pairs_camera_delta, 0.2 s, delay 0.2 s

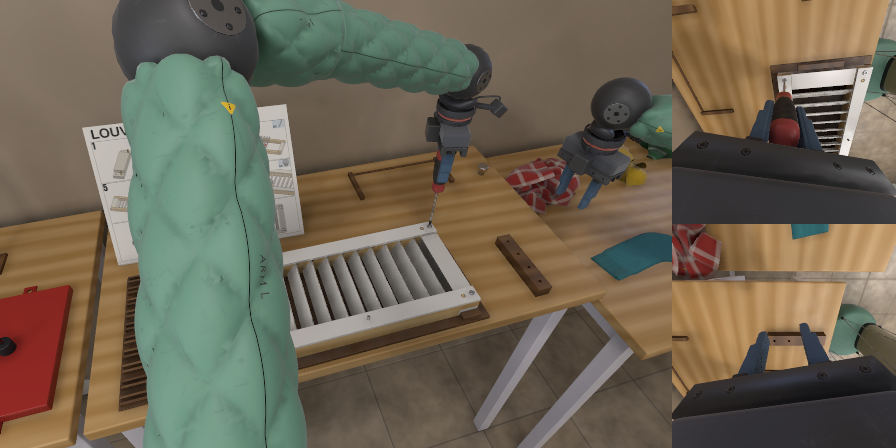R 493 -59 887, -1 72 70, 50 61 -62, 44. L 214 -108 864, -1 71 70, -4 70 -71, 29. Base. Camera 736, 1 -72 -70

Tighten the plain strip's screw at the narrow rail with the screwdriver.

R: position x=+0 y=+0 z=-1 | L: position x=+0 y=+6 z=+6 rotation rx=-0.1 ry=+12.0 rz=+11.5 grip=-29 | base forward=+0 left=+0 turn_left=+0.0
